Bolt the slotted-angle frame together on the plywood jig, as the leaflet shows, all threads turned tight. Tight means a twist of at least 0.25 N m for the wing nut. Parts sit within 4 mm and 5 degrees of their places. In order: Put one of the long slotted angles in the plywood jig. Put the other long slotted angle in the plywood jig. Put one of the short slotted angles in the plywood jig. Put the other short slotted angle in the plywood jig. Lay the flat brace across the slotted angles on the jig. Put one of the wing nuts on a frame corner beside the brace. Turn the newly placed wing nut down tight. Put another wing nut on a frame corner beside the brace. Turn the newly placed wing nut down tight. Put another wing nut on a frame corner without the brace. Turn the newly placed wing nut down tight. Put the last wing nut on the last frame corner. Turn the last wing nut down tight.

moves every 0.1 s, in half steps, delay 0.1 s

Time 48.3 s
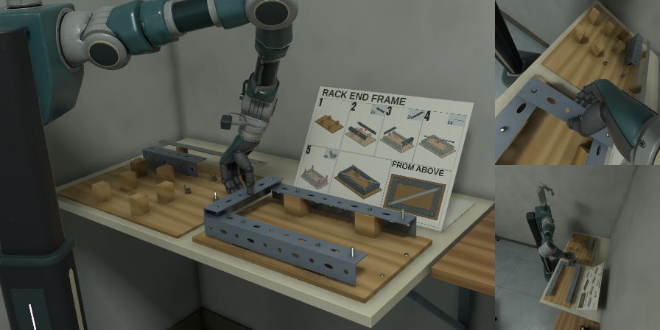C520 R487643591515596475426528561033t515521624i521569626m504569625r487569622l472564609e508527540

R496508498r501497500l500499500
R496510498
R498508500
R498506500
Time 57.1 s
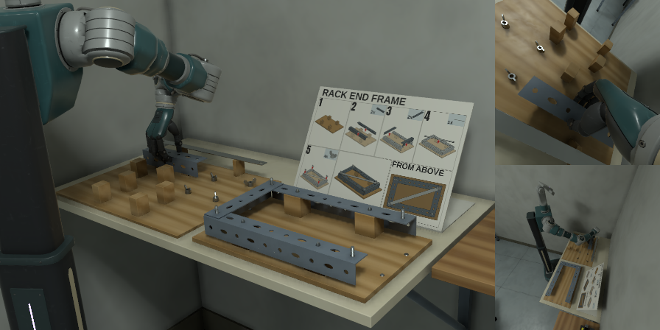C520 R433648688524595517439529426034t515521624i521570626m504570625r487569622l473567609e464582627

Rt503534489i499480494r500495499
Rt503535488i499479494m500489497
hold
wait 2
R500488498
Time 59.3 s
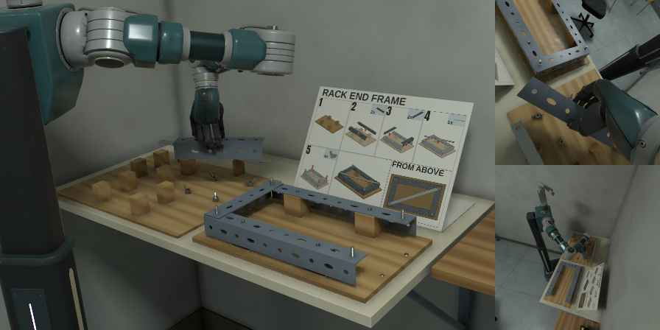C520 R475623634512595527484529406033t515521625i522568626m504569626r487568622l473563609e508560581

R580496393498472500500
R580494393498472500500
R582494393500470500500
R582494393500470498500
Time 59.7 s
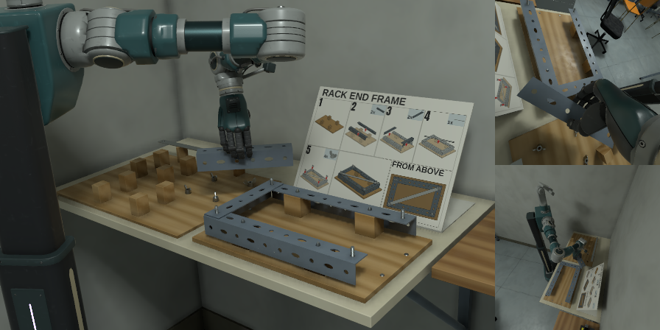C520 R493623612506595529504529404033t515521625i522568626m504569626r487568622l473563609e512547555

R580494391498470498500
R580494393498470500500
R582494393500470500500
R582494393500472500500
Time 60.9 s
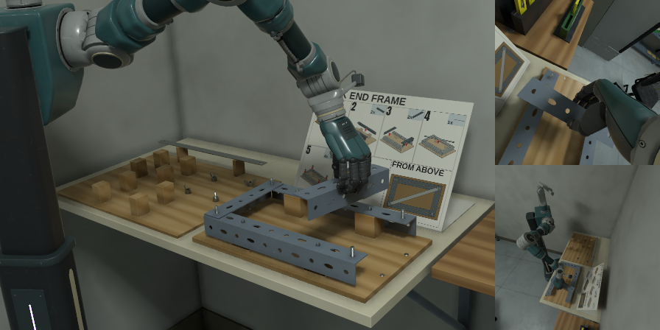C520 R546623545487595528562530427033t515521625i522568626m504569626r487568622l473563609e490512512

R567502414498476498500e501528486
R549520439500482498500
R528540464500488500500
R511554487498494500500
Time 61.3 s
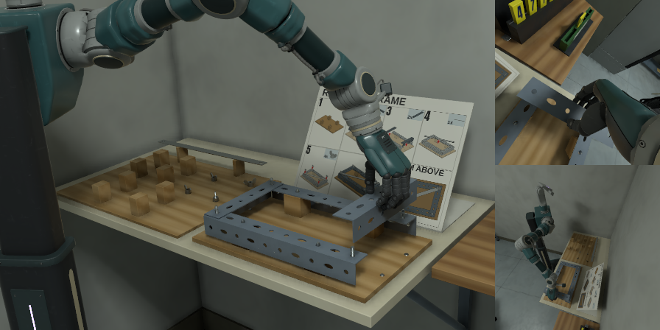C520 R559626529484595526573529438033t515521625i522568626m504569626r487568622l473563609e488516508

R502556500
R496548504
R496536502
R496518502
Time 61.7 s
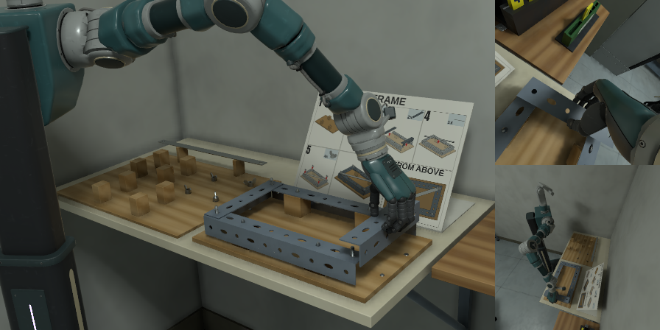C520 R560637528483595525574529439033t515521625i522568626m504569626r487568622l473563609e494523511

hold
hold
R496496502
hold
hold
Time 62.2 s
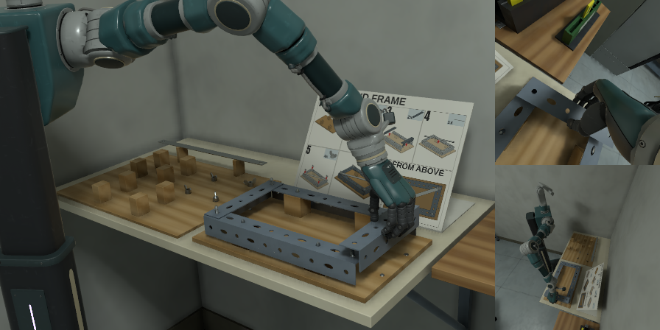C520 R560639528484595525574529439033t515521625i522568626m504569626r487568622l473563609e495524512

hold
Rt503536487i498480493m500489496r502496499
hold
R496496506
Re502512498
hold
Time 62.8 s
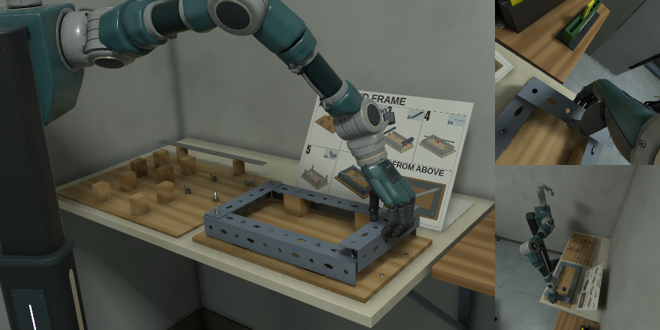C520 R560639528483595525574529439033t515521625i520568626m503569626r489568622l473563609e495524512

hold
hold
R496500508500498500500r500497500
R495504512
R495502512
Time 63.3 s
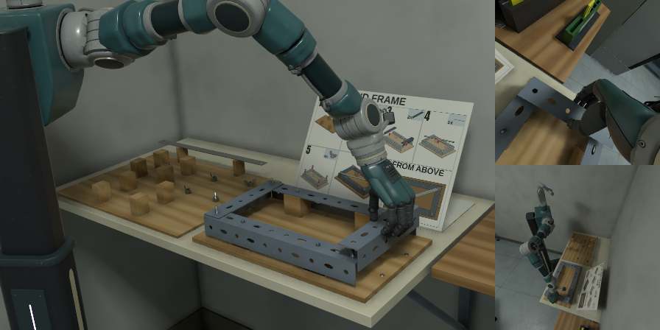C520 R560639529483595525574529439033t515521625i520568626m503569626r489568622l473563609e495525512

hold
hold
hold
hold
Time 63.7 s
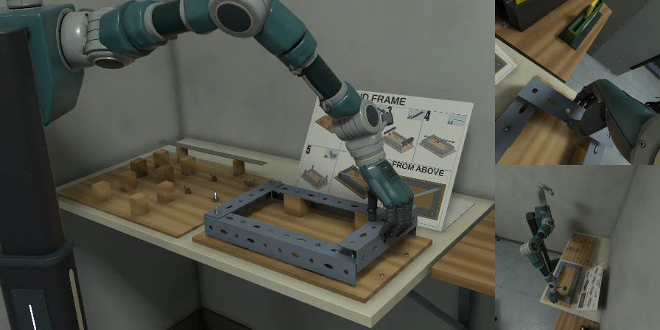C520 R559640530483595525574529440033t515521625i520568626m503569626r489568622l473563609e495525512

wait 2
R498498500
hold
R496500500
R496502502500500498500
R496504502
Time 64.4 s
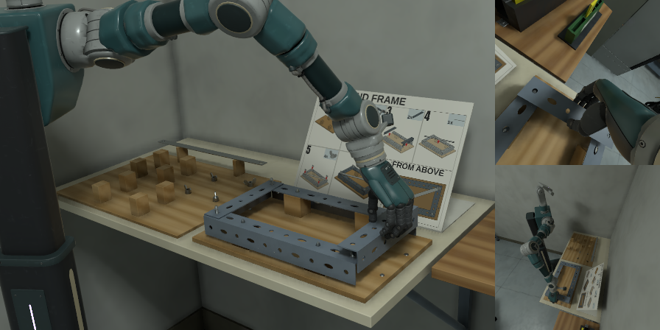C520 R559640530483595525574529440033t515521625i520568626m503569626r489568622l473563609e495525512

R496506502
R498506502
R498508502
R496508502
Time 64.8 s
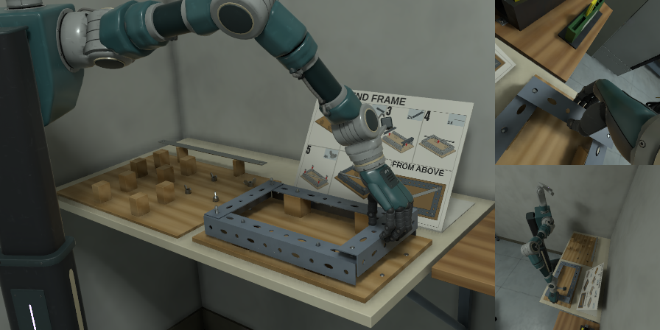C520 R559642530484595525574529440033t515521625i520568626m503569626r489568622l473563609e496526513

R496508502t502536487r499496499
R496508502
R498508502
R498506502
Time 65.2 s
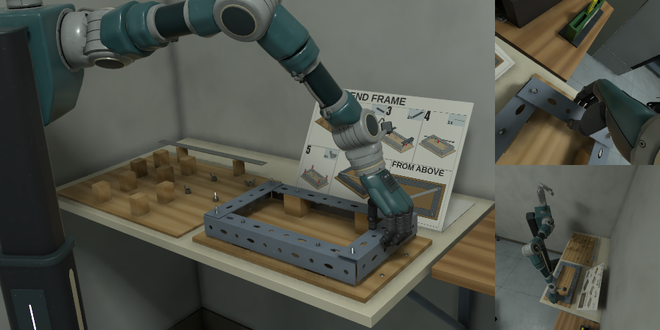C520 R559645530484595525574529440033t515521625i520568626m503569626r488568622l473563609e497527514

R496504502
hold
hold
hold
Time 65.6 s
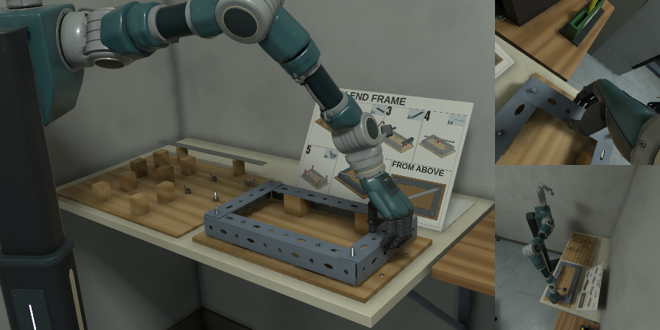C520 R559646530484595525574529440033t515521625i520568626m503569626r487568622l473563609e498528515

hold
R498502502t501519495i500490497m501495498r500498500
Rt501500500i500499500m500499500r500499500
Rt500499500i500501500m500501500r500501500l500501500
Rt500499500i500502500m500502500r500502500l500502500
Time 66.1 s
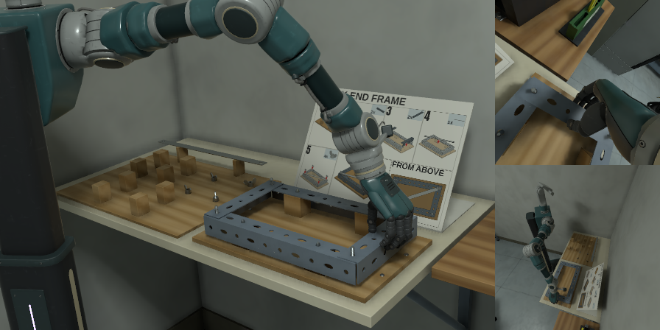C520 R560646530484595525574529439034t515519625i520569626m504569626r487568622l473563609e498528515

Rt500498500i500503500m500503500r500503500l500503500
Rt500498500i500503500m500503500r500504500l500504500
Rt500493500i500507500m500508500r500508500l500511500
Rt500490500i500509500m500510500r500511499l500515500
Rm500507500l500514500
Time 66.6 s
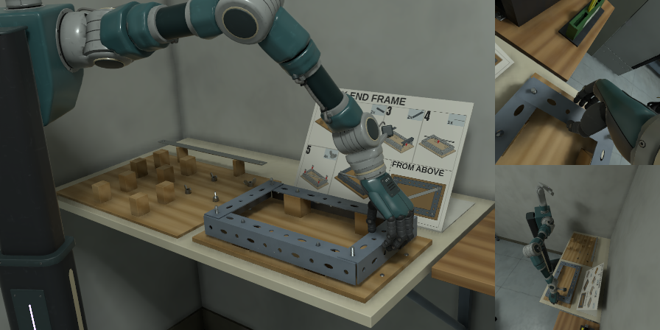C520 R560646530484595525574529439041t515517624i520573626m503573626r487573622l473569610e498528515

Rr500504499
R496498502t500501500i501501500r500501500
Rt500504500
R496488500
